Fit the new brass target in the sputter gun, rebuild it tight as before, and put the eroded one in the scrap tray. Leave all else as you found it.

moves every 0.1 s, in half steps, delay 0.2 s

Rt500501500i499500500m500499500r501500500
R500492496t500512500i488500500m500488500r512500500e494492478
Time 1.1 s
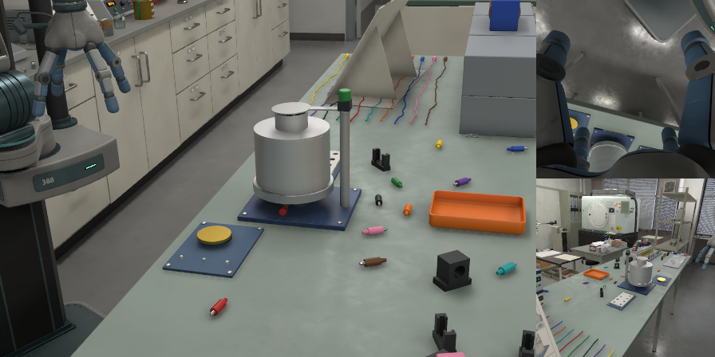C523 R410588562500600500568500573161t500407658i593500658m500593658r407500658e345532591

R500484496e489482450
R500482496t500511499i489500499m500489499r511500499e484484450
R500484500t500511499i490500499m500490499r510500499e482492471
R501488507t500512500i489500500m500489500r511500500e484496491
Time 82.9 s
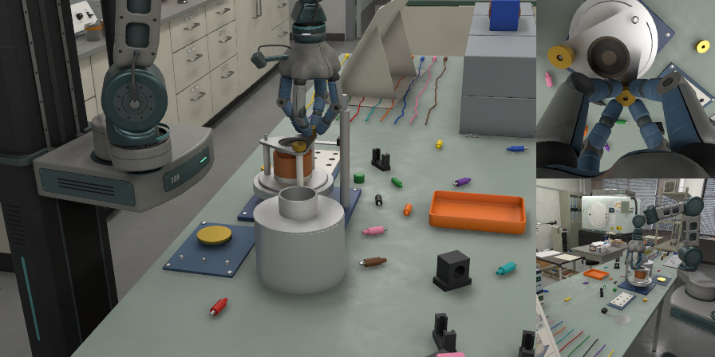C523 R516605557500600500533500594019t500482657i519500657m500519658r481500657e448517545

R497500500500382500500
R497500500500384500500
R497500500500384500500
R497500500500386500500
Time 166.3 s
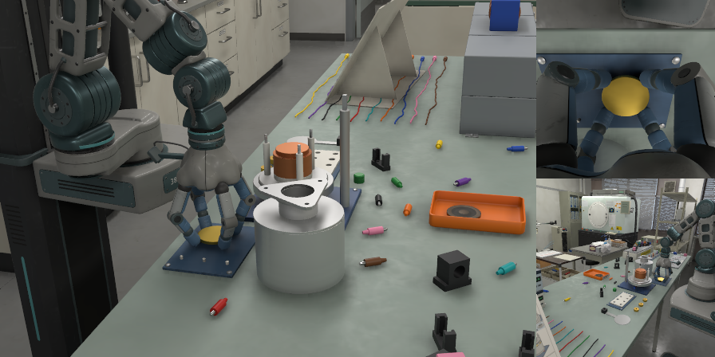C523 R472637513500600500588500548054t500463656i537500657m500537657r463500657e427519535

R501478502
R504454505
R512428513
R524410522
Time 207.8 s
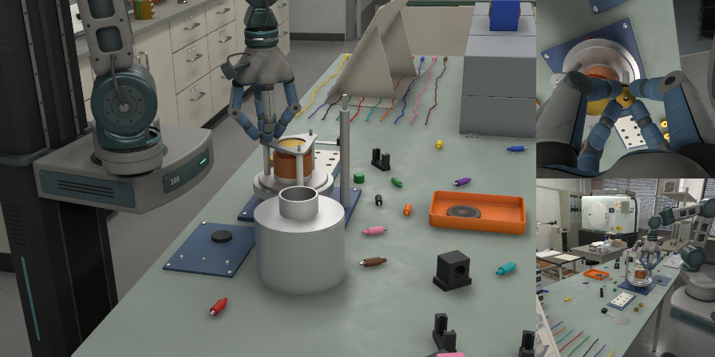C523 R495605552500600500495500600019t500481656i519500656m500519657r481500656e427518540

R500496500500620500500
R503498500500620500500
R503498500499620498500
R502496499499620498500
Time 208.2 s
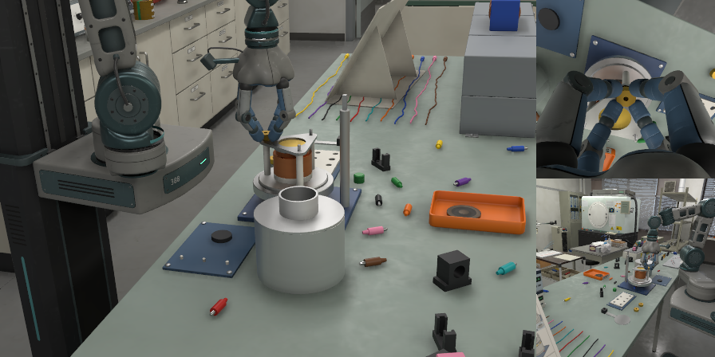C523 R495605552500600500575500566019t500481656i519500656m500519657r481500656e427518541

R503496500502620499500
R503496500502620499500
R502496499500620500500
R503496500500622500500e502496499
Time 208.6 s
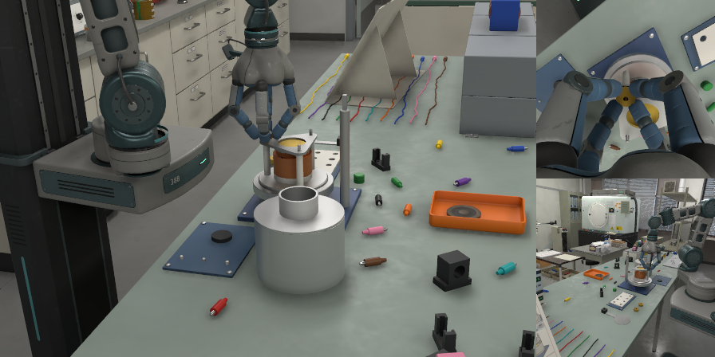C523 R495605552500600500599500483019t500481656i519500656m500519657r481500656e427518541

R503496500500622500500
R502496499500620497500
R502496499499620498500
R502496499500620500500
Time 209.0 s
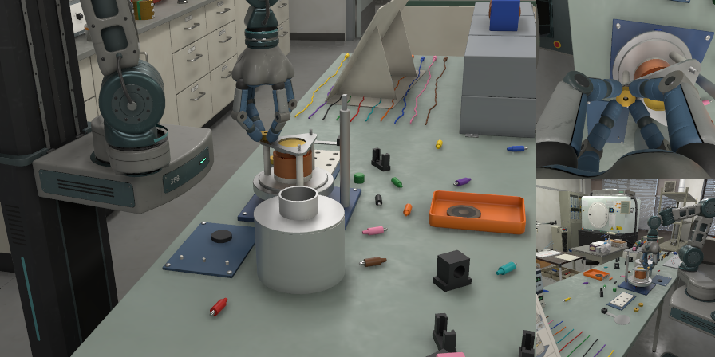C523 R495605552499600500548500412019t500481656i519500656m500519657r481500656e427518541

R502496499500620500500
R502496499499620498500
R502496499499620498500
R502496499500610500500e499500498
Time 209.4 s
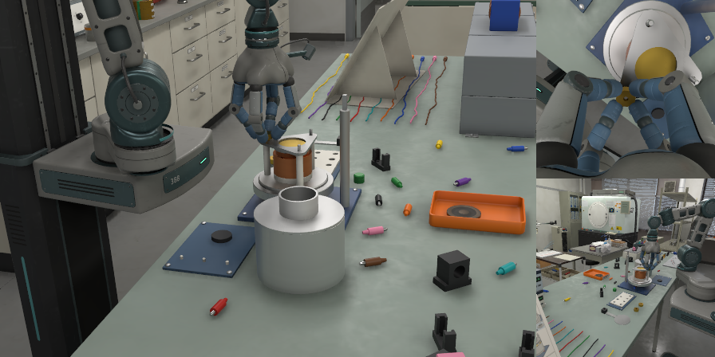C523 R495605552499600500462500407019t500481656i519500656m500519657r481500656e427519541

R502496499500592500500t500507497i488500495m500487494r512500494
R502496499499556498500t500502499i496500498m500495498r504500498
R502496499499522498500t500499500i501500500m500501500r499500500
Rt500497500i503500500m500503500r497500500
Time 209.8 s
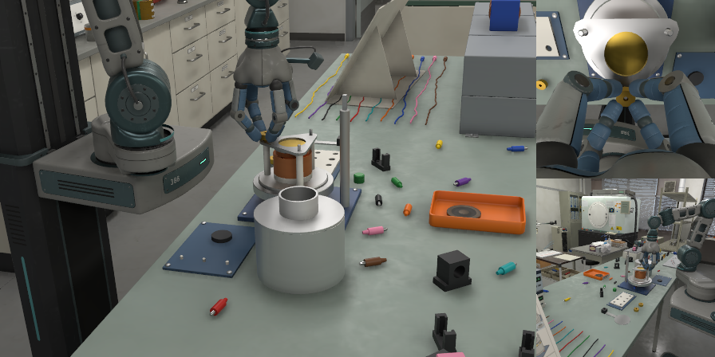C523 R495605552500600500410500457020t500481656i519500656m500520657r481500656e427519542

Rt500495500i505500500m500504500r496500500
Rt500493501i507500501m500507500r494500500
Rr494500500
R498500501500496500500m500504500
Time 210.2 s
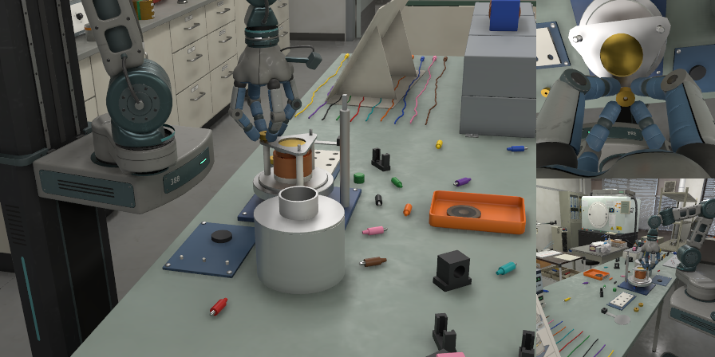C523 R495605552500600500408500461028t500477656i523500656m500523657r477500657e427519541

R498500501500476500500
R500500500501450502500t500499500
R500500500501418502500i501500500
R500500500500396500500
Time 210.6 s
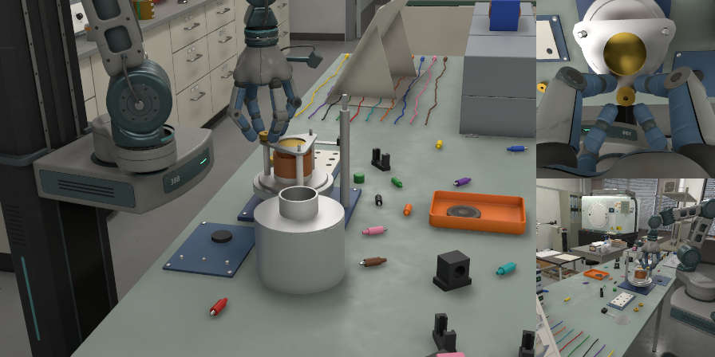C523 R495605552500600500413500450037t500472657i527500657m500528657r471500657e426519541

R500500500500386500500
R500500500500384500500
R500500500500384500500
R500500500500384500500
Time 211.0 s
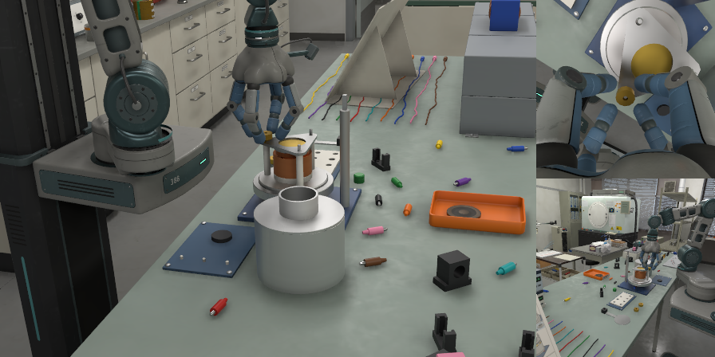C523 R495605552500600500472500404038t500472657i528500657m500528657r471500657e427519541

R502500499500384500500
R502500499500384500500
R500500500500384500500
R498500501500384500500
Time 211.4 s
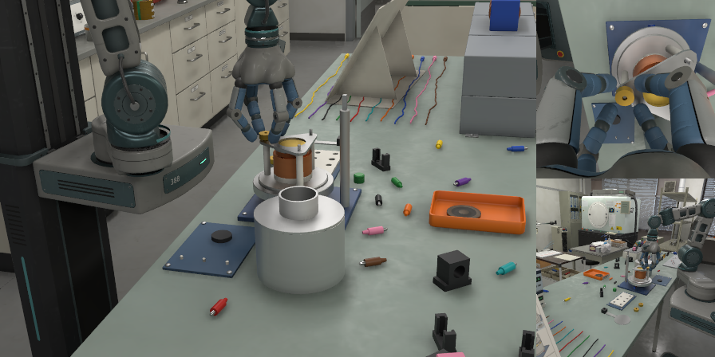C523 R495605552500600500555500417038t500472657i528500657m500528657r471500657e427519541

R500500500500384500500
R500500500500384500500
R500500500498384501500
R500500500498384501500
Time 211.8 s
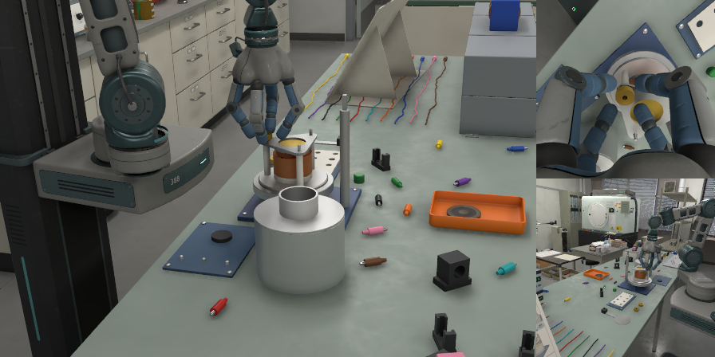C523 R495605552501600500599499488038t500472657i528500657m500528657r471500657e427518541

R500500500500384500500
R500500500500384500500
R500500500500384500500
R500500500500384500500
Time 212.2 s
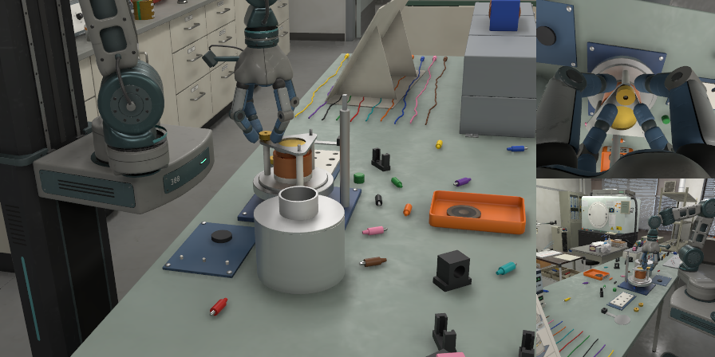C523 R495605552500600500574500568038t500472657i528500657m500528657r471500657e427518541

R500498500500384500500
R500498500500384500500
R500500500500384500500
R500500500499384498500
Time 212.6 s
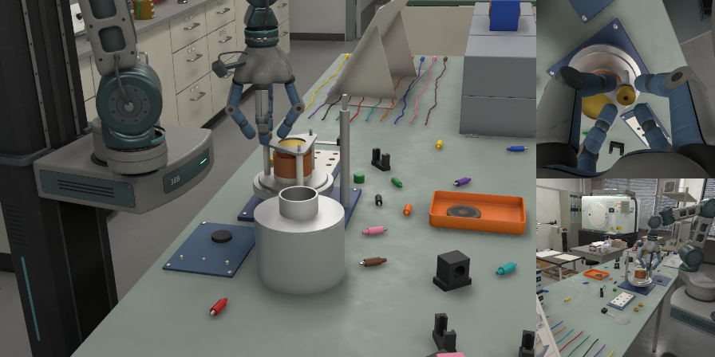C523 R495605552500600500496500600038t500472657i528500657m500528657r471500657e427518541

R500500500499384498500
R500500500500388500500t500505500i495500500m500495500r505500500
R500502500500408500500t500511500i489500500m500488500r511500500
R500502500500434500500t500511500i489500500
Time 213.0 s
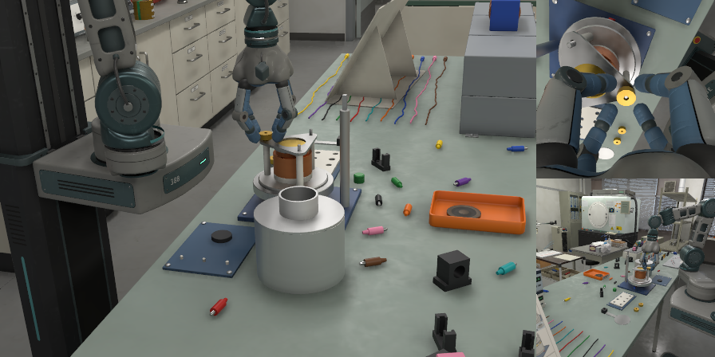C523 R495605552500600500422500562038t500472657i528500657m500528657r471500657e427518541

R500502500500464500500t500505500i493500500m500493500r508500500
R500500500500494500500t500503498i494500497m500493496r505500497
R500502500500538500500t500509493i484500490m500483489r515500491
R500502500500576500500t500516490i475500484m500474483r523500485
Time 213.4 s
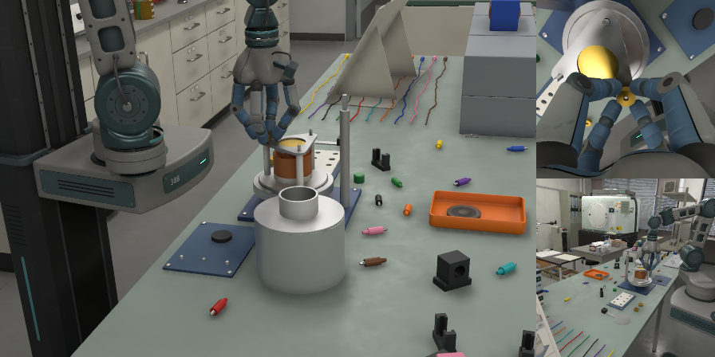C523 R495605552500600500403500525022t500481658i520500658m500521659r480500658e427518541

R500500500500600500500i477500485m500476485
R500498500500614500500t500514493i477500487
R501498502500620500500i478500487r521500488
R503498500500620500500e503494498
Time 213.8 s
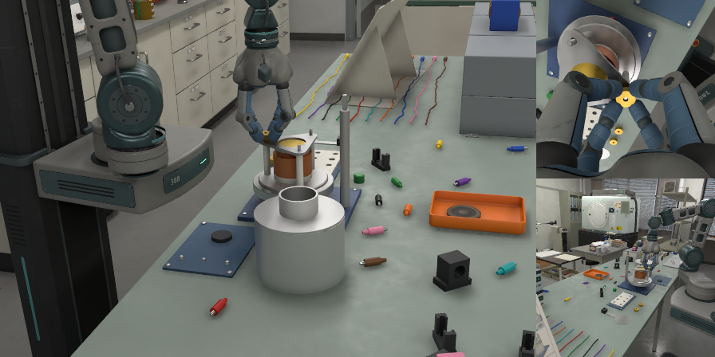C523 R495606552500600500433500574018t500482656i519500656m500519656r481500656e427518541

R503498500500620500500
R502498499500620500500
R503498500500620500500
R503498500500622500500
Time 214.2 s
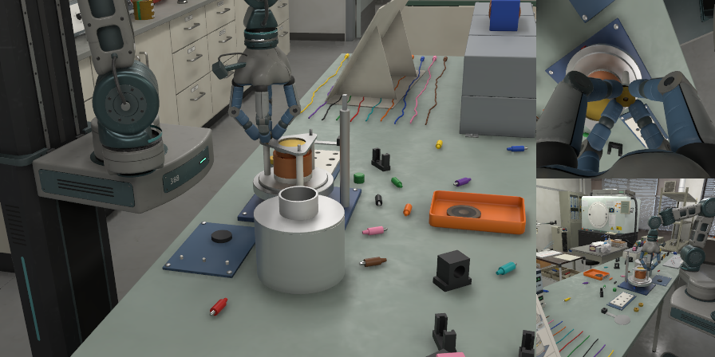C523 R495606552500600500516500599018t500482656i519500656m500519656r481500656e427518541

R502498499500622500500
R502498499500620500500
R503498500500620500500
R502496499500620500500
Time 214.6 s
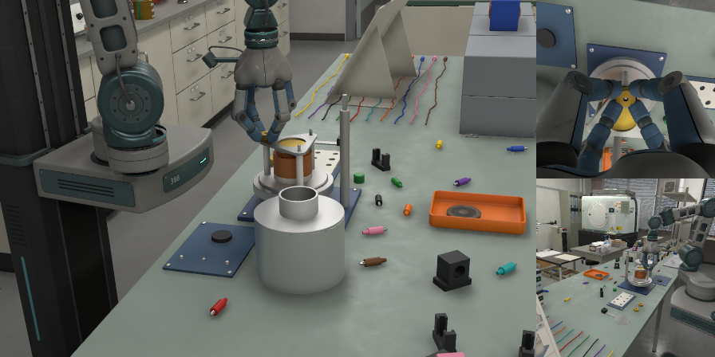C523 R495606552500600500587500549018t500482656i519500656m500519656r481500656e427518541

R502496499500620500500
R502498499500622500500e500498497
R502498499500622500500
R502496499499620498500
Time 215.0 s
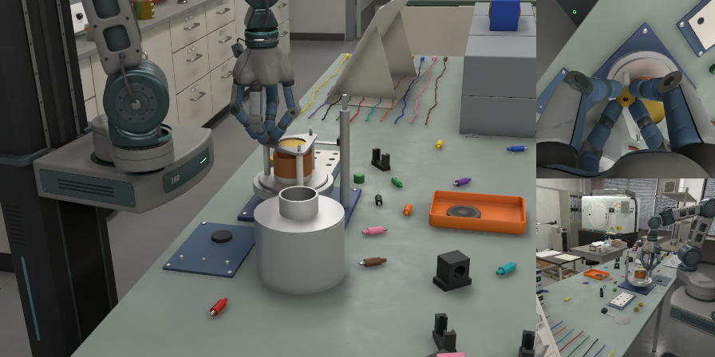C523 R495606552500600500593500463018t500482656i519500656m500519656r481500656e427518541

R502498499499620498500
R502496499502622499500
R502496499502622499500
R502498499500620500500
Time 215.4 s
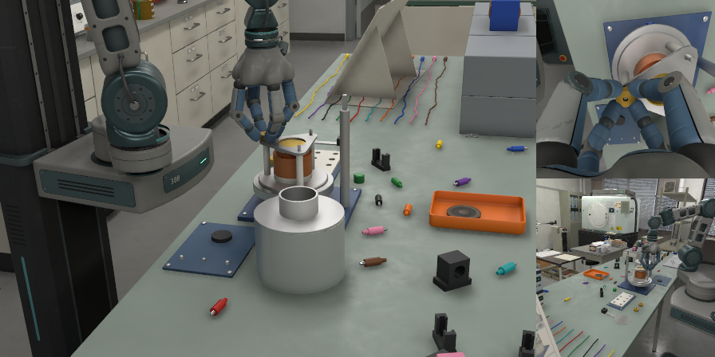C523 R495606552500600500529500404018t500482656i519500656m500519656r481500656e427518541

R502496499500622500500m500478487
R502498499500620500500e500500497
R502498499499610498500
R498498501500594500500t500513493m500477487r524499486
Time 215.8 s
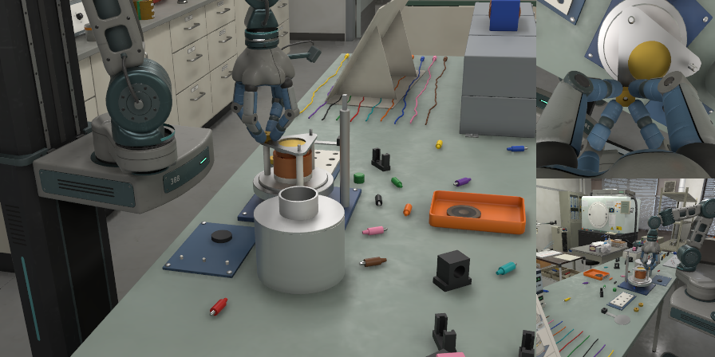C523 R495606552500600500444500417019t500481656i518500656m500519656r481500656e427519542

R500498500500558500500t500509496i487499493m500484492r517499491
R500498500t500510495i484499491m500482491r518499490
Rt500512494i481499490m500479489r522499488
Rt500514493i479499488m500476487r524499486
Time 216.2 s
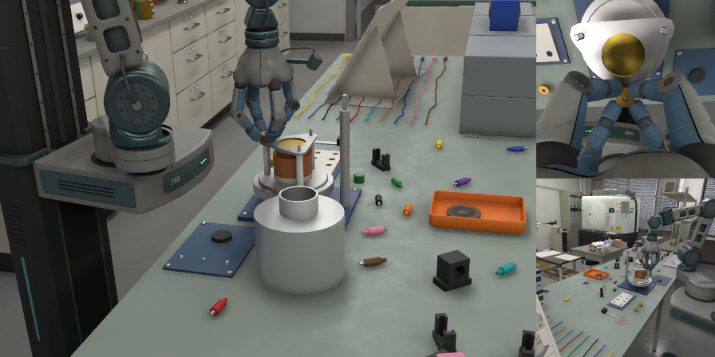C523 R495605552500600500409500459019t500482656i518500656m500520656r480500656e427519541

Ri479499488m500476486
Rt500513493
Rt500507497i489500495m500487494r513500494
Rt500499500i501500500m500500501r500500501
Rt500498500i502500500m500502500r498500500
Rt500496500i504500500m500504500r496500500
Rt500497500r496500499
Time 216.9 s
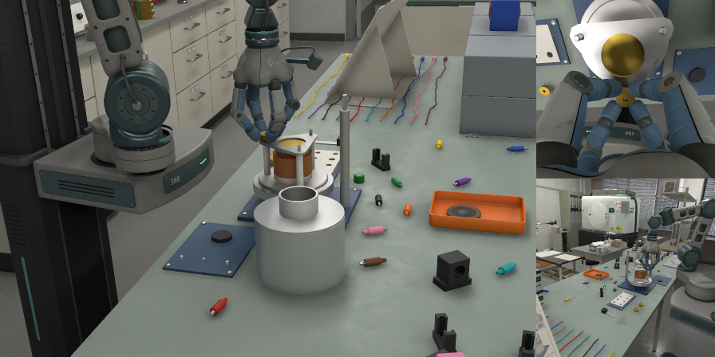C523 R495605552500600500409500458022t500480656i519500656m500521657r478500657e427519541

Ri502500500
Rt500497500i503500500m500503500
Rt500497501i504500501r499500501
Rt500497501i504500501m500503500r499500501
Rt500498501i503500501r499500501
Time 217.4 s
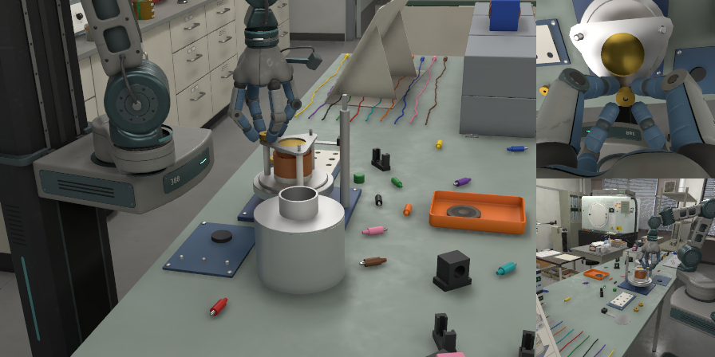C523 R495605552500600500409500459030t500476656i523500656m500525657r474500656e427519541

hold
Rt500499500r499500500
hold
R500488500t500499500i501500500
R500468500
R501458512500478500500
R501462529500442500500r501500500
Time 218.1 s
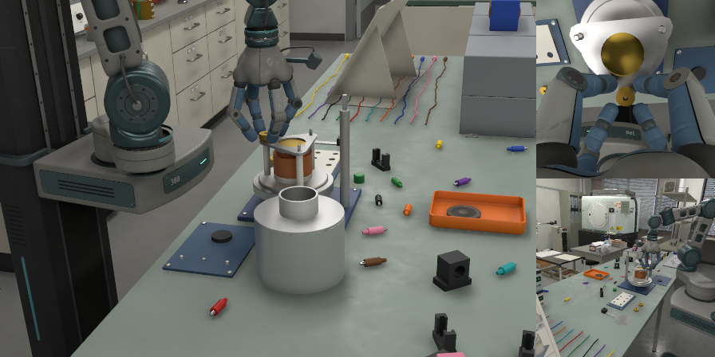C523 R495604552500600500409500459036t500473657i527500657m500527657r473500657e426519541

R501476542498416501500
R501492546498406501500t500501500
R503502548501404502500
R503504548501404502500
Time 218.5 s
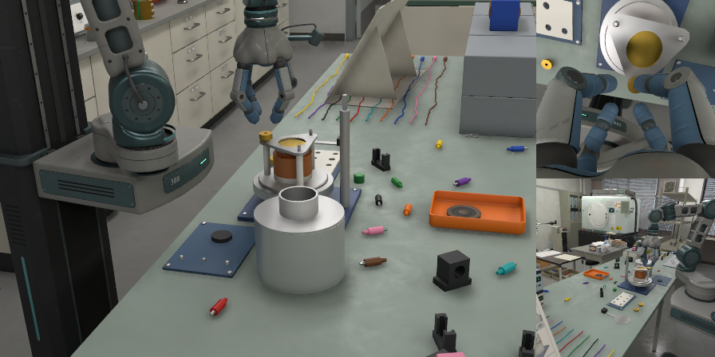C523 R495597557500600500430500429036t500472657i527500657m500527657r473500657e426520540

R503506548500402500500
R503508548500402500500
R501512546501404502500
R501518546501404502500
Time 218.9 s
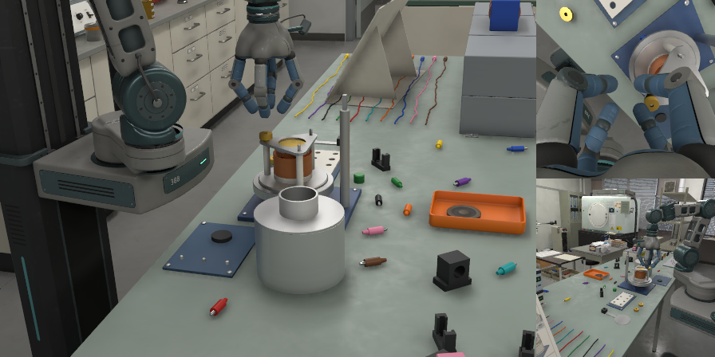C523 R495598568500600499494499400035t500473657i527500657m500527657r473500657e430519540

R501524546502406499500
R502528543502412499500
R501536542500414500500
R502544543500410500500
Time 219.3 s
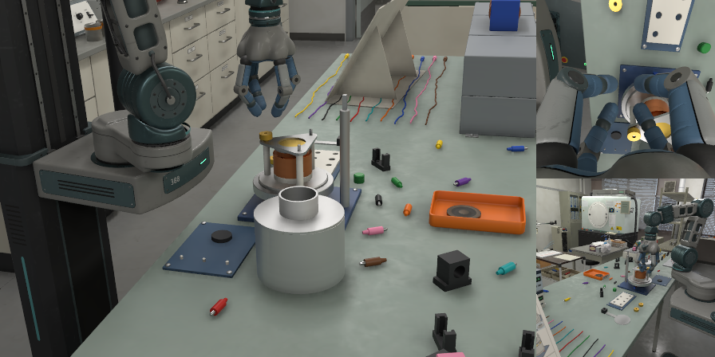C523 R496601578500600500561500421035t500473657i527500657m500527657r473500657e437519541

R503548545501406502500
R501550546501404502500
R501550546502404499500
R503550548502404499500
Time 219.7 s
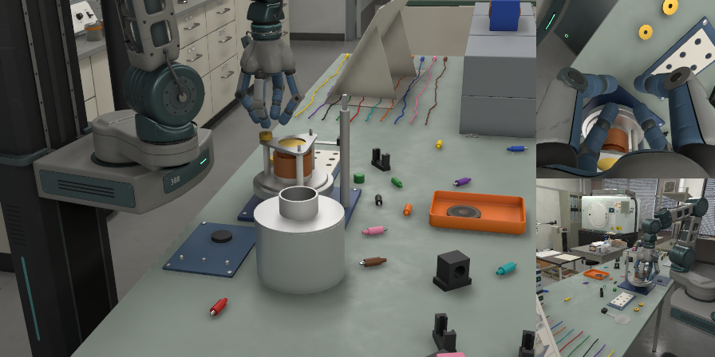C523 R496610587500600500597500477035t500473657i527500657m500527657r473500657e445518545

R503550548500404500500
R501550546500402500500
R501544542502412499500
R500536534502430499500
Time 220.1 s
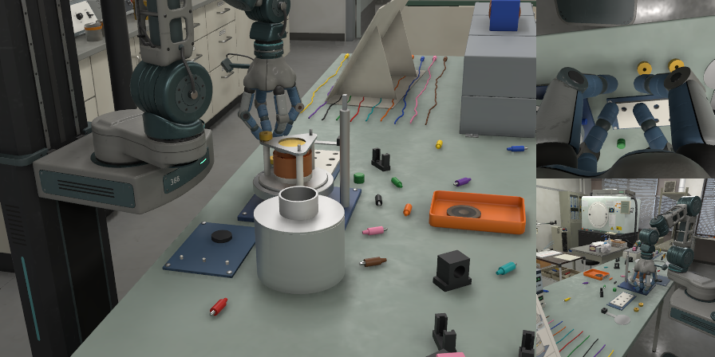C523 R497622597500600499588501547035t500473657i527500657m500527657r473500657e455518554

R501524522500456500500
R502510509500480500500
hold
R499498498
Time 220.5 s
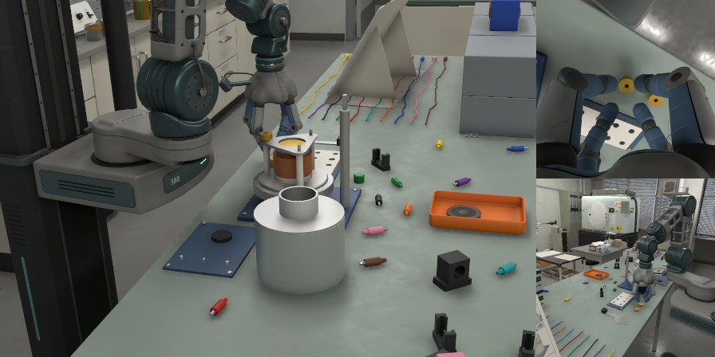C523 R497630605500600499553501585035t500473657i527500657m500527657r473500657e462518563

hold
R499508498
R499524498
R499534498
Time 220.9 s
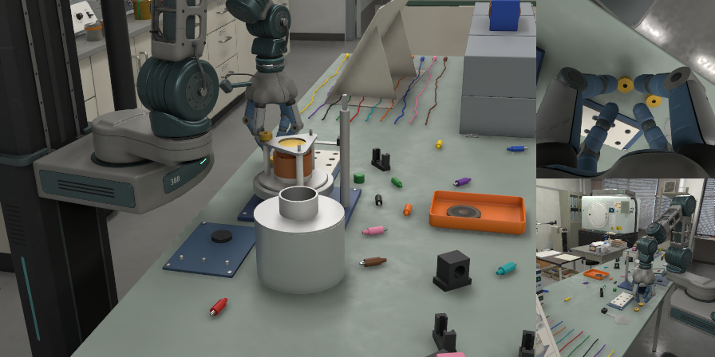C523 R497630605500600500551500586035t500473657i527500657m500527657r473500657e462518563

R499536498
R499526498
R500512500
hold
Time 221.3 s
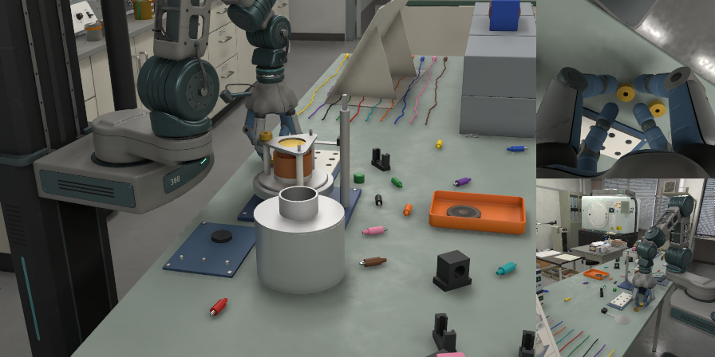C523 R497636605500600500551500586035t500473657i527500657m500527657r473500657e465519566

hold
Rt500511500i489500500m500489500r512500500
hold
Rt500507500i489500500m500489500r507500500
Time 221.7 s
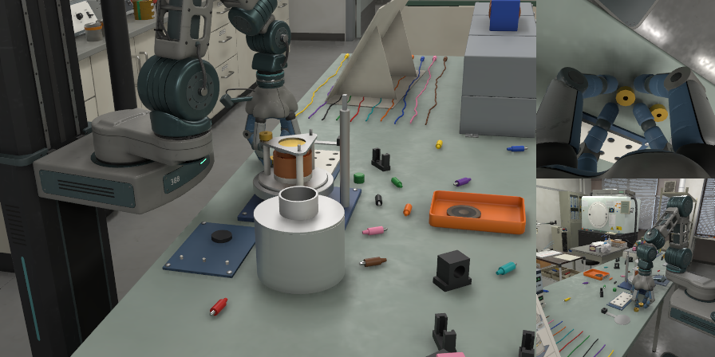C523 R497638605500600500551500586034t500474657i527500657m500527657r474500657e466519567

Rt500502498i496500497m500496497r505500497
Rt500507495i489500493m500488493r513500492
Rt500510493i484500490m500484490r517500489
Rt500507496i488500493m500488493r513500493
